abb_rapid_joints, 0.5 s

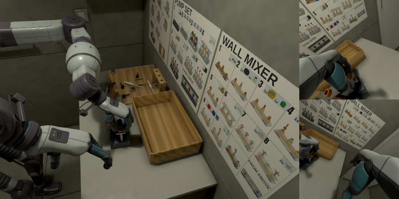R joints 61 61 -17 125 60 -99 38, 612 -353 1211, 1 0 -100, 100 0 1, 119, tips 21 -14 152, 30 130 154, 6 130 154. L joints 104 22 -94 104 50 -80 87, 705 -97 1029, -3 -2 -100, -100 1 3, 24, tips 21 -37 153, 33 -83 154, 8 -80 154. Torso joints 515. Camera 765 -637 1711, 10 72 -69, 99 -11 2
T_ROB_R: MoveAbsJ [61.3,60.5,-16.9,124.6,60.4,-98.8,38.3], vmax, fine, tool0;
T_ROB_R: g_MoveTo 119.0;
T_ROB_R: Set_thumb [21.3,-13.7,151.9];
T_ROB_R: Set_index [29.9,129.7,153.6];
T_ROB_R: Set_middle [5.8,130.3,154.5];
T_ROB_L: MoveAbsJ [104.1,22.3,-94.2,104.0,49.7,-80.4,86.5], vmax, fine, tool0;
T_ROB_L: g_MoveTo 23.7;
T_ROB_L: Set_thumb [21.4,-37.4,153.1];
T_ROB_L: Set_index [32.8,-83.0,153.8];
T_ROB_L: Set_middle [8.5,-79.9,154.2];
Set_torso [514.9];

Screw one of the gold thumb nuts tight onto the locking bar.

T_ROB_R: MoveAbsJ [62.1,60.3,-17.0,125.0,60.4,-99.4,38.6], vmax, fine, tool0;
T_ROB_R: Set_thumb [21.2,-13.5,151.9];
T_ROB_R: Set_index [30.0,129.5,153.6];
T_ROB_R: Set_middle [5.7,130.2,154.5];
T_ROB_L: MoveAbsJ [105.9,17.1,-95.7,100.9,51.9,-93.8,105.8], vmax, fine, tool0;
T_ROB_L: g_MoveTo 20.7;
T_ROB_L: Set_thumb [21.9,-36.6,153.1];
T_ROB_L: Set_index [33.7,-76.9,154.7];
T_ROB_L: Set_middle [9.5,-76.4,154.2];
Set_torso [513.4];
